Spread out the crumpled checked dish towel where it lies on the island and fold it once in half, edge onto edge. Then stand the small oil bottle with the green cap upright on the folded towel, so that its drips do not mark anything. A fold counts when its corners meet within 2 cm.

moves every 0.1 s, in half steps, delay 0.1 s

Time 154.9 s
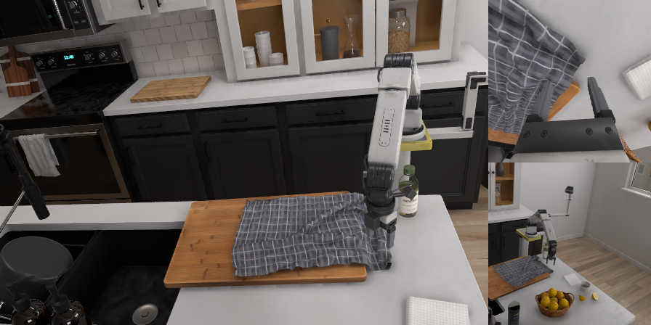C529 R558681454500600500557500418051

hold
R503508497500508500497
R507520492500518500489
R511534487500532500500
R514542486500542500494
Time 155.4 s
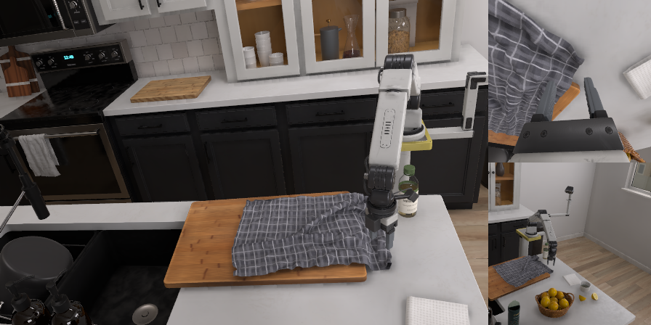C529 R559683453500600500552500415040

R516546487500544500500
R513544488500538500500
R508542490500524500500
R504540495
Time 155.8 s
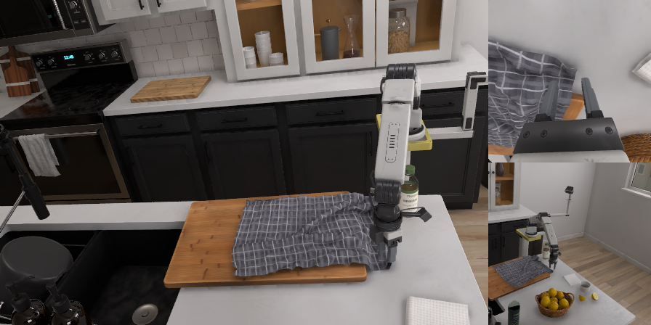C529 R561692450500600500524500403034

R503536499
R502530501500500500487
R500518500500498500500
R498504499500496500476
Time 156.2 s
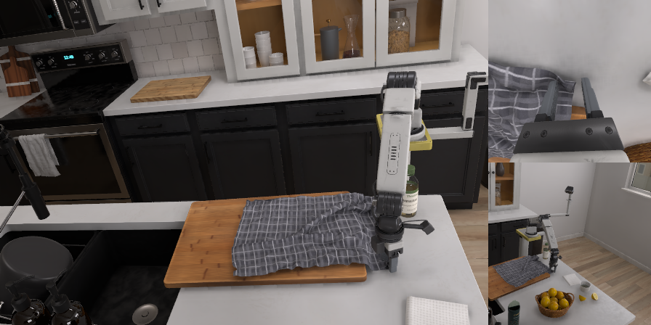C529 R562700450500600500520500402034

R500502500500498500500
R500502500500502500495
R500502500500500500495
R500502500500498500500
